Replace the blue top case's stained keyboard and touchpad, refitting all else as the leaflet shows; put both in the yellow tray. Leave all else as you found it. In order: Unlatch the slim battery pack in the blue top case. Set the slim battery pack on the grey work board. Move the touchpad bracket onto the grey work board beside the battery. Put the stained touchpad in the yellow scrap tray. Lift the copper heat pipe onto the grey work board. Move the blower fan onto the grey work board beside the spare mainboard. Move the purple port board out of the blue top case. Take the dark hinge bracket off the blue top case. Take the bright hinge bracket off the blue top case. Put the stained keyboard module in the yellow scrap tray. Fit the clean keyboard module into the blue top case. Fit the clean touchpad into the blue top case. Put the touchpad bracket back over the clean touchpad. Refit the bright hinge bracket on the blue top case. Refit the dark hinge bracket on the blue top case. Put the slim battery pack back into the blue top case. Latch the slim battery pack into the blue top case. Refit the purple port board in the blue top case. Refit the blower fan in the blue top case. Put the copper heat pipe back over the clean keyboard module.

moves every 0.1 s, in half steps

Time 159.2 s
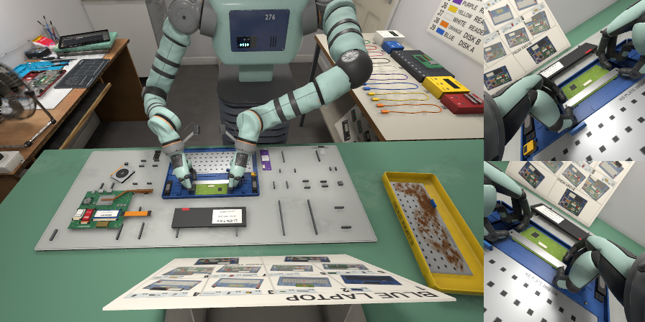C547 R465644356533595501507499400007t514525591i515553592m505537559e417618444 L491644356467595500503501600008t515476591i515447592m505463558e572568388

Li500500499m500500504
Lm500500502
Lt500499500
Lm500500501
Rm500500501 Le504510502
Le518542510
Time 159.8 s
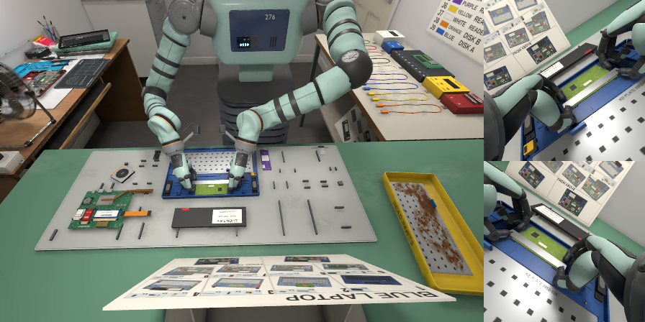C547 R465644356533595501507499400007t514526591i515553592m506537562e417618444 L491644356468595500503501600006t515474591i515447592m505464562e572569388

Le528572518
L502498502e526584526
Le519586534
Le511584540
L502498502e503566536
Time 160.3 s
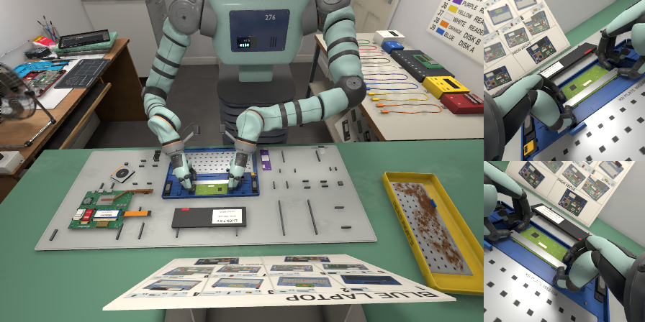C547 R465643356533595501507499400007t514526591i515553592m506537562e417618444 L491643356468595501503500600006t515474591i515447592m505463562e578590396

Le500536520
hold
hold
hold
R502478502500498500500t500498500i500501500 L502478502t500502499i500498500
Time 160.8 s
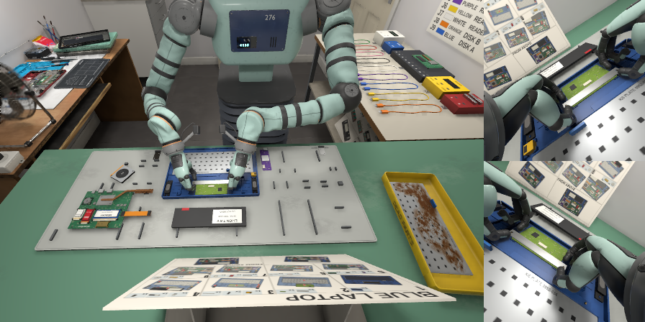C547 R465644356533595501507499400007t514526591i515553592m506537562e417618444 L491644356467595500503501600006t515474591i515447592m505463562e578595399

R500460504500494502500t500495500i500504499 L508458504500504498500t499506500i499495500
R488454514502480506500 L534448517500516496500t499505500
R474454526502466508500 L562450529502530494500
R463466533502456510500e452458499 L583468537504542490500e600454500
R459482537502452512500e456462505 L595490546504550488500e606452510
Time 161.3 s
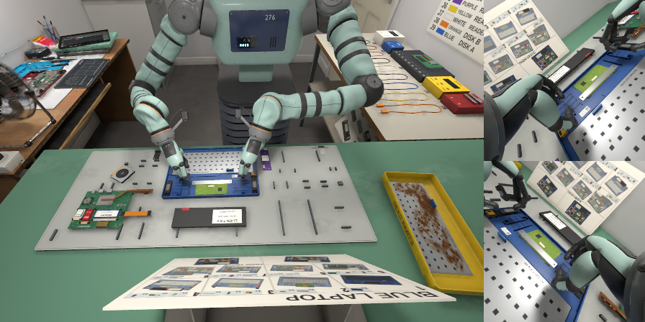C547 R459634361526596509530501404013t514521591i515557591m506537563e408610442 L503633362473596507523500597014t514479591i514442592m505463562e594587397

R459494539502450512500e462466507 L597500546502552488500e602452518
R459500537500448512500 L591502544502554486500e588452522
R461500535500448512500 L585502541500554486500e576450523
R463502535498450512500 L583502541500554488500e566448525
R463502535496450512500 L581502541498554488500e560450527
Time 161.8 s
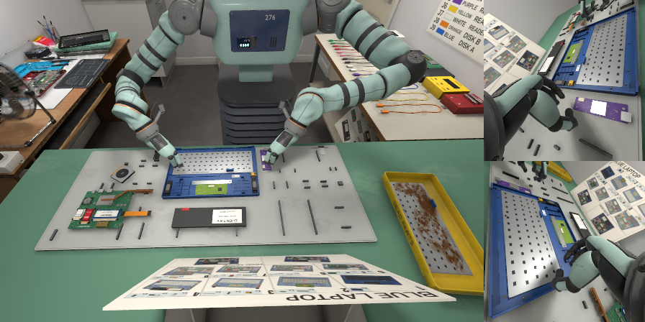C547 R448634371508598516570506429013t514521591i515557591m506537563e399603445 L528634373491598515567495574014t514479591i514442592m505463562e618574403

R463500535496448512500 L581500541496554488500e553452531
R461500537496448512500 L585502541496554488500
R461502539494450510500 L589502544496552488500
R459502541494452510500 L593502548494552488500
R457502543494452508500 L597502550492552490500
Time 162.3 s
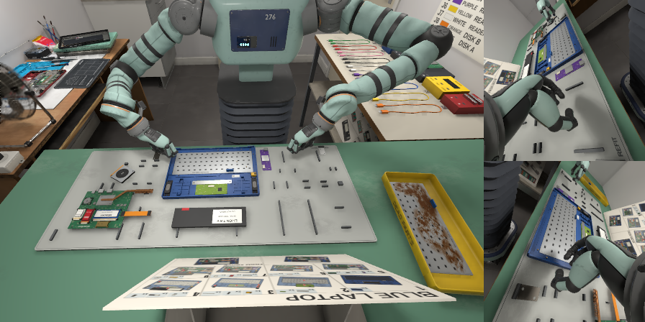C547 R437635381492599509594511468013t514521591i515557591m506537563e394597450 L552635384508599509593489534014t514479591i514442592m505463562e633562414

R459502539492458506500e488492524 L589504546494542492500
R463502537494466506500e492494524 L575502539496532494500
R469500531496476504500e492492520 L558502529498522496500
R476500524498484504500e494492516 L540500519498512498500
R486500512500492502500 L520500510500506498500
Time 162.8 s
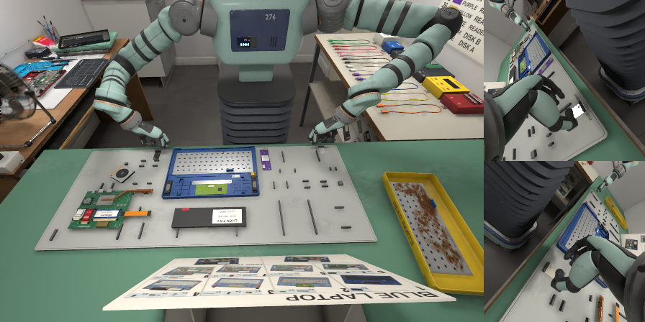C547 R427636389486599500599514496013t514521591i515557591m506537563e391595457 L571636393514599501599486508014t514479591i514442592m505463562e642556427

hold
hold
R500498502
hold
hold
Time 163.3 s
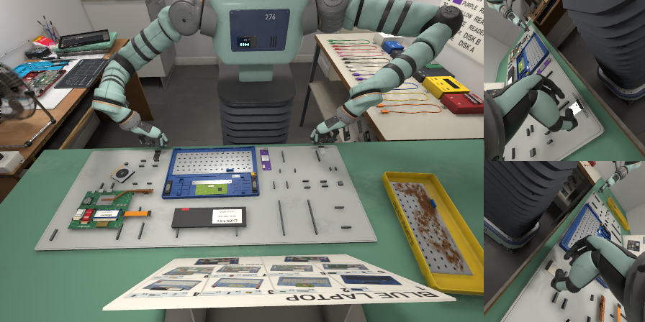C547 R427636390486599501599514497013t514521591i515557591m506537563e391594457 L571636393515599501599485507014t514479591i514442592m505463562e642555427

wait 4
L500498502
hold
hold
R502510510498502500500 L500512508500502502500
R502524518498506500500 L502526516500504502500
R500528516500506502500 L504528514500504500500
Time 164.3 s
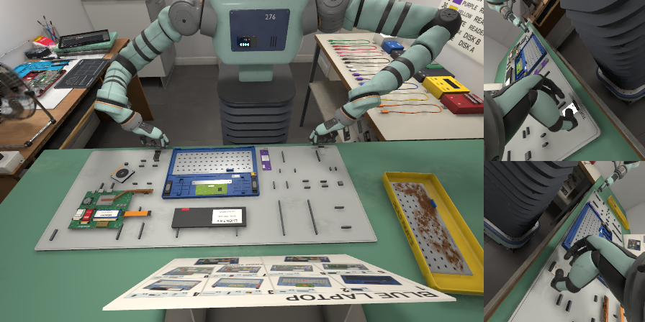C547 R427638391486599500599514495013t514521591i515557591m506537563e392596460 L571639394514599501599486506014t514479591i514442592m505463562e642557427

R500526510 L502524510
R500520504 L500518504498502500500
R500512502 L500512502
hold
hold
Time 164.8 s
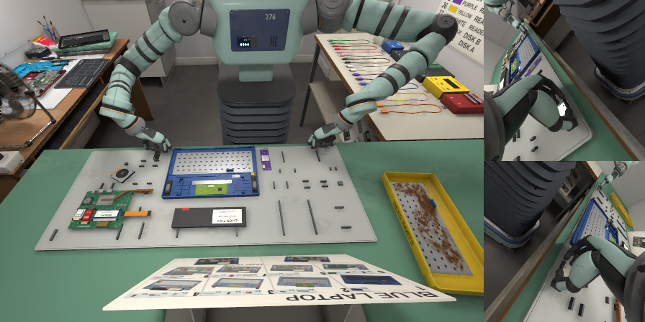C547 R427644392485599501599515493013t514521591i515557591m506537563e393599461 L572644395514599500599486504014t514479591i514442591m505463562e642560427

hold
Rt500505500i500496501 Lt501495500i501505500
L500498500
Ri500495500 Li501505500
Ri500494500 L500498502t500499500i500505500
Rt500498499i500498499 Lt500501499i500501499
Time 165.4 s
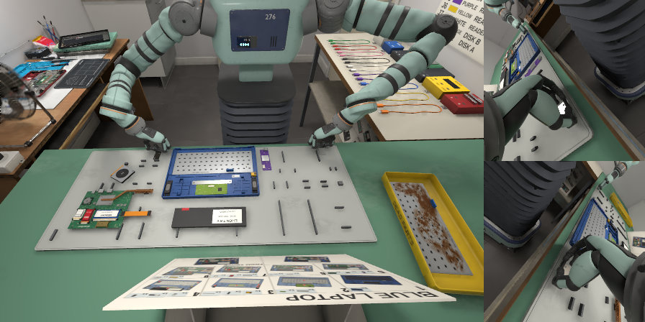C547 R427644392485599501599515493008t514525591i515553592m506537563e393599461 L572644395514599500599486504008t515476591i515447592m505463562e641560427

Rt500501498i501497498m500500498 Lt500498498i501503498m500500498
Rt501503498m500500497 Li501502498m500500497
Rt501505499i501497499 Lt500496499i500504499
Rt500504499i500496499m500500497 Lm500500497
hold
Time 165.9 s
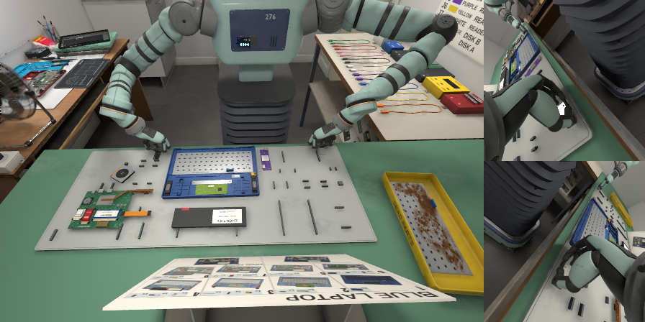C547 R427644392485599501599515493008t515524590i515553592m506537560e393599461 L572644395514599500599486504008t515476590i515447591m505463559e642560427

Rm500500497 Lm500500497
hold
R502494500 L500494502
R502490500m500500498 L500490502m500500498
R500488502 L502488500
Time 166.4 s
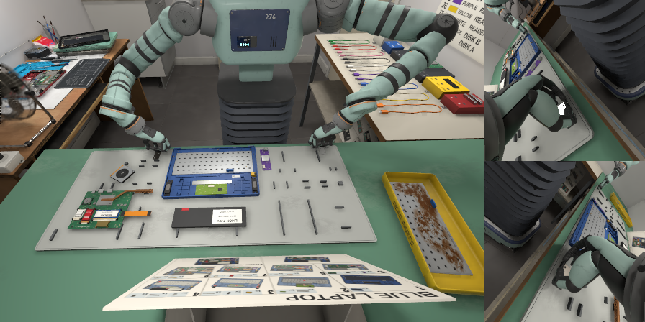C547 R427643392485599501599515493008t514524591i515553592m506537556e393598461 L571643395514599500599486504008t515476591i515447592m505463556e642560427

R500482502 L500482502t500498499i500503499
R504474502 L494474502i500502499m500500501
R514470502 L480472502
R532472503e500498488 L460476501500498500500t500499499m500500502
R546478503500498500500 L446482499
